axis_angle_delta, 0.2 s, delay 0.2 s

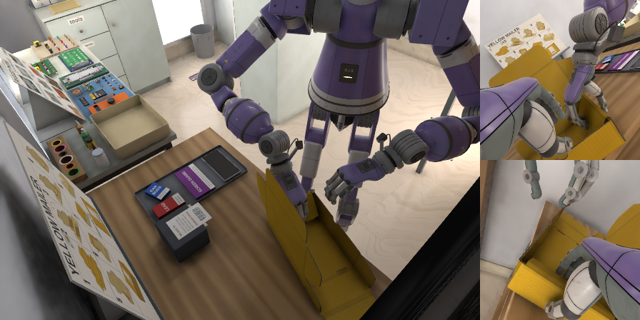R 416 -66 45, 3 3 -100, 73 68 4, 47, tips 15 17 124, 21 79 125, 4 79 126, -12 77 122. L 395 40 137, 24 -33 -91, -55 73 -41, 30, tips 15 -24 124, 21 -70 125, 4 -69 126, -12 -70 122. Base. Camera 1012 45 883, -64 -30 -71, -35 93 -8

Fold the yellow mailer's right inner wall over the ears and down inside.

right position: -0.4 -0.4 -0.4; rotation: -0.68 0.73 0.04 0.7; gripper: 3.9; thumb: 0.0 0.6 0.0; index: 0.0 -0.4 -0.1; middle: 0.0 -0.3 -0.1; ring: 0.0 -0.3 0.0
left position: 0.0 0.0 0.0; gripper: 3.0; thumb: 0.0 0.0 0.0; index: 0.0 0.0 0.0; middle: 0.0 0.0 0.0; ring: 0.0 0.0 0.0
base: 0.0 0.0 0.0
